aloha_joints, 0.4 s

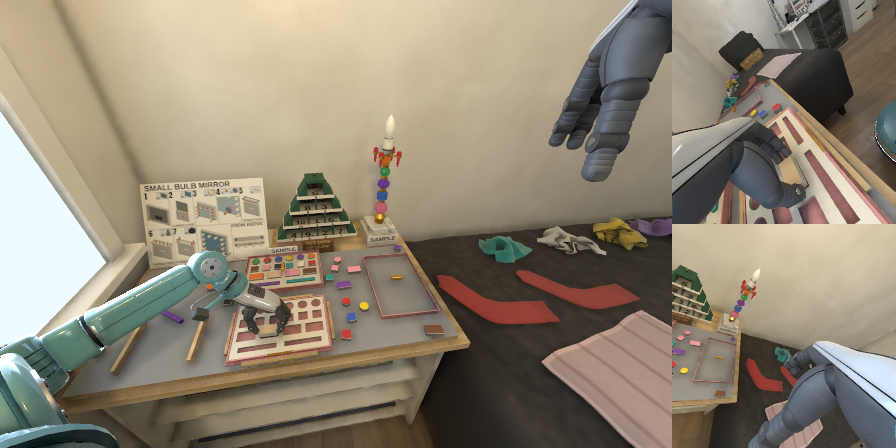R joints 134 17 -75 86 -92 105 -111, 470 -46 1298, 0 0 -100, 100 0 0, 96, tips 15 -12 123, 21 106 124, 4 106 125. L joints -3 56 5 106 84 -69 -44, 383 370 815, -8 -3 -100, -63 78 3, 41, tips 15 -18 125, 21 -74 125, 4 -74 126. Torso joints 286. Base. Head 29 33. Camera 154 44 1361, 73 41 -54, 49 -87 0
[-0.054, 0.985, 0.094, 1.851, 1.461, -1.197, -0.764, 0.43, 0.015, -0.018, 0.125, 0.021, -0.074, 0.125, 0.004, -0.074, 0.126, 2.336, 0.294, -1.305, 1.500, -1.612, 1.830, -1.945, 1.00, 0.015, -0.012, 0.123, 0.021, 0.106, 0.124, 0.004, 0.106, 0.125, 0.286, 0.000, 0.000, 0.000, 0.514, 0.574]

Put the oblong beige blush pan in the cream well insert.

[-0.048, 0.972, 0.081, 1.839, 1.448, -1.183, -0.769, 0.27, 0.016, -0.031, 0.123, 0.021, -0.064, 0.124, 0.004, -0.069, 0.124, 2.336, 0.294, -1.305, 1.500, -1.612, 1.830, -1.945, 1.00, 0.015, -0.012, 0.123, 0.021, 0.106, 0.124, 0.004, 0.106, 0.125, 0.286, 0.000, 0.000, 0.000, 0.514, 0.574]
